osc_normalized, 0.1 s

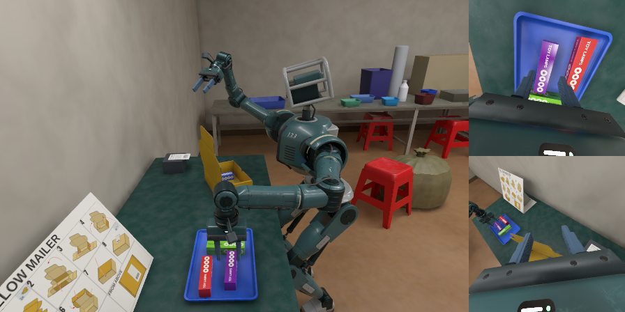R 479 -172 463, 66 49 -57, 60 -80 1, 58. L 504 483 79, 0 0 -100, 96 -27 0, 47. Base. Camera 611 1110 672, -20 -90 -39, -97 23 -4

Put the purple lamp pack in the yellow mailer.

[0.000, 0.000, 0.000, 0.000, 0.000, 0.000, -0.05, -0.009, -0.001, -0.066, 0.001, -0.001, 0.006, 0.14, 0.000, 0.000, 0.000]
